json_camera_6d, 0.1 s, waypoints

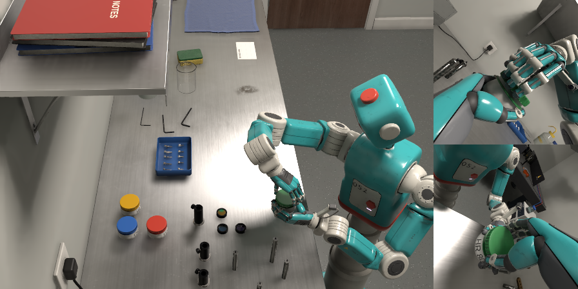R 178 129 1255, -1 73 69, 93 25 -26, 46, tips 11 4 82, 14 59 83, 2 61 83, -9 59 80, -18 57 72. L 171 138 1272, -55 -79 26, 80 -41 45, 39, tips 11 -8 83, 14 -63 84, 3 -52 84, -9 -55 80, -19 -57 72. Camera 1114, 1 -72 -69
{"right": {"position": [0.178, 0.129, 1.255], "rotation": [0.360, -0.638, 0.680, 0.933, 0.255, -0.255], "gripper": 0.046, "thumb": [0.011, 0.004, 0.082], "index": [0.014, 0.059, 0.083], "middle": [0.002, 0.061, 0.083], "ring": [-0.009, 0.059, 0.080], "little": [-0.018, 0.057, 0.072]}, "left": {"position": [0.171, 0.138, 1.272], "rotation": [0.252, -0.454, -0.854, 0.796, -0.405, 0.450], "gripper": 0.039, "thumb": [0.011, -0.008, 0.083], "index": [0.014, -0.063, 0.084], "middle": [0.003, -0.052, 0.084], "ring": [-0.009, -0.055, 0.080], "little": [-0.019, -0.057, 0.072]}}

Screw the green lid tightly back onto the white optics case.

{"right": {"position": [0.178, 0.129, 1.255], "rotation": [0.644, -0.521, 0.560, 0.765, 0.448, -0.463], "gripper": 0.032, "thumb": [0.014, 0.046, 0.066], "index": [0.013, 0.035, 0.079], "middle": [0.003, 0.047, 0.081], "ring": [-0.007, 0.053, 0.080], "little": [-0.018, 0.057, 0.072]}, "left": {"position": [0.171, 0.137, 1.272], "rotation": [0.254, -0.443, -0.860, 0.795, -0.411, 0.446], "gripper": 0.024, "thumb": [0.012, -0.042, 0.074], "index": [0.013, -0.045, 0.085], "middle": [0.004, -0.037, 0.079], "ring": [-0.009, -0.057, 0.080], "little": [-0.019, -0.057, 0.072]}}
